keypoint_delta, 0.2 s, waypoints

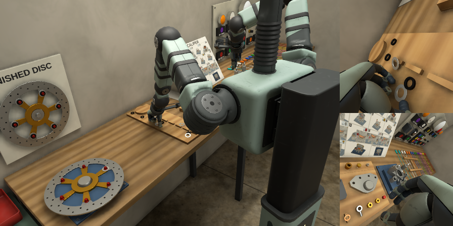R 284 440 1227, 0 100 0, 31 0 95, 23, tips 13 21 104, 20 58 105, 5 57 105, -9 34 55. L -112 652 1061, 0 100 -1, 49 0 -87, 22, tips 13 -15 90, 14 -64 91, 5 -37 62, -8 -34 55. Base. Camera 1511, -4 49 87, 100 8 0

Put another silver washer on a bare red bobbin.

R500500500500500505498500496t499499500i500501500m500501500r500500500 L500504500499499502504500493t501497500i500504501m500500500r500500500 B500500500
